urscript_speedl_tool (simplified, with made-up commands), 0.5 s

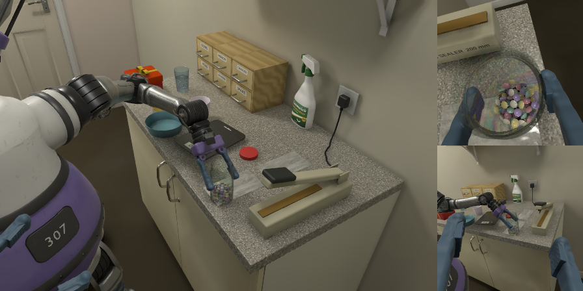R -222 376 275, 50 7 86, 78 39 -49, 100. L 12 634 709, 40 70 -59, -83 1 -56, 68. Camera 712, 0 59 81, 100 0 0

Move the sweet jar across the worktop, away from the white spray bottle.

right: speedl(in_tool([0.000, 0.000, 0.000, 0.00, 0.00, 0.00]), a=5)
right: rq_move(0)
left: speedl(in_tool([-0.006, -0.001, 0.004, 0.00, 0.00, 0.00]), a=5)
left: rq_move(106)
